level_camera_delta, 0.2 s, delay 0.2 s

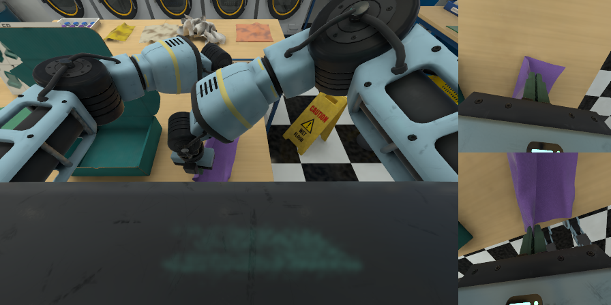R -101 480 206, -1 100 0, 99 1 -15, 2. L -40 453 438, -1 100 -1, 99 1 -11, 2. Base. Head 0 60. Camera 561, 0 87 50, 100 0 0

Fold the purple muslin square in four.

R521511499500500500503 L532515496500500500498 B500500500
